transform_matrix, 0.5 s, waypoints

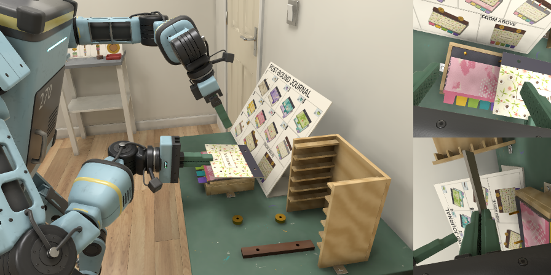R 484 -153 130, 99 0 -13, -13 1 -99, 2. L 548 -35 200, 41 0 -91, 0 -100 0, 110. Base. Camera 390 -822 543, 12 88 -46, 99 -16 -3
right matrix: -0.006 -0.128 0.992 0.484 -1.000 0.010 -0.005 -0.153 -0.009 -0.992 -0.129 0.130; gripper: 0.002
left matrix: 0.914 -0.004 0.406 0.548 -0.004 -1.000 0.000 -0.035 0.406 -0.001 -0.914 0.200; gripper: 0.110
base: 0.000 0.000 0.000

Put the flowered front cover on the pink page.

right matrix: -0.003 -0.130 0.992 0.485 -1.000 0.010 -0.002 -0.051 -0.009 -0.991 -0.130 0.099; gripper: 0.001
left matrix: 0.914 -0.004 0.405 0.548 -0.004 -1.000 0.000 -0.035 0.405 -0.001 -0.914 0.199
